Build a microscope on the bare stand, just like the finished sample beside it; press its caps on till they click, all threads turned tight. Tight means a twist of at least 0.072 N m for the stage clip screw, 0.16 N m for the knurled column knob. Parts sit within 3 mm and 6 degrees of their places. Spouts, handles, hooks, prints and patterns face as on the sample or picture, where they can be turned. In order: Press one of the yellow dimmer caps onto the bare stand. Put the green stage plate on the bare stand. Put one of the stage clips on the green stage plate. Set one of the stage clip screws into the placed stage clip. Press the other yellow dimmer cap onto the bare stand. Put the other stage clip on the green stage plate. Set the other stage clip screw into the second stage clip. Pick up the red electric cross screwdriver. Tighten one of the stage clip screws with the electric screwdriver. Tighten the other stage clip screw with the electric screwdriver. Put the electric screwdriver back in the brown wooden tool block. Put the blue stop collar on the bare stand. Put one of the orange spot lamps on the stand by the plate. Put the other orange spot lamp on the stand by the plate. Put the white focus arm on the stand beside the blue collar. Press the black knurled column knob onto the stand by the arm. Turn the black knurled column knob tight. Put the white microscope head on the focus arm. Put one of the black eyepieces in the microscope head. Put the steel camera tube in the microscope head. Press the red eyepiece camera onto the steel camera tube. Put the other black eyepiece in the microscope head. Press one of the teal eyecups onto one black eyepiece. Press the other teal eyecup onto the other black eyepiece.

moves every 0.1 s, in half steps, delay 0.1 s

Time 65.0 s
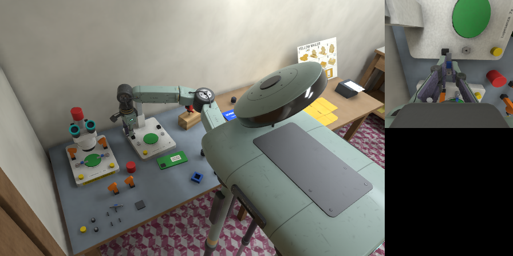C543 R436735488499600500557501418010e524683493

R575512485
R546526490498502498500
R520530495
R504522498
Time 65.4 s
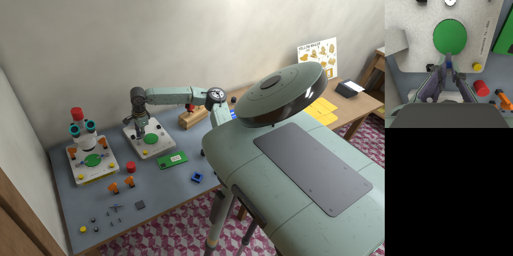C543 R449738485499600500556500417010e539684497

hold
hold
hold
R500504500
R500508500
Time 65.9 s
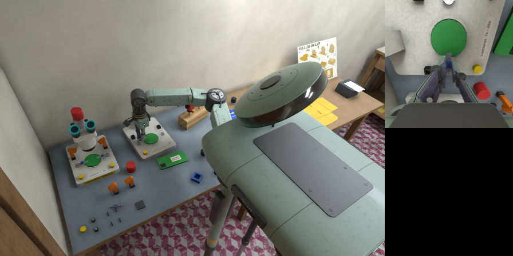C543 R449740485500600500556500417010e539685497

R500512500
R500512500
R500512500
R500512500
